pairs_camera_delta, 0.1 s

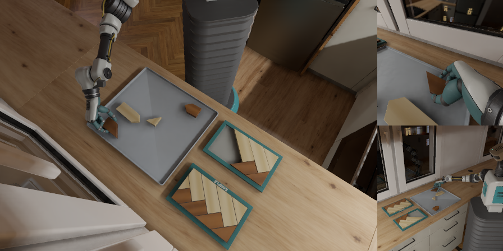R -343 1 912, 49 58 65, -45 81 -38, 31, tips 14 13 124, 15 74 126, 6 44 68, -9 40 60, -21 40 54. Base. Camera 851, -1 -41 -91

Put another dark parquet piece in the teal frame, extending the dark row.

position x=-1 y=-2 z=+0 grip=-15 thumb thumb_x=+0 thumb_y=+9 thumb_z=-1 index index_x=+1 index_y=-9 index_z=-1 middle middle_x=+0 middle_y=+0 middle_z=-2 ring ring_x=+0 ring_y=+0 ring_z=-3 little little_x=+0 little_y=+0 little_z=-2 | base forward=+0 left=+0 turn_left=+0.0
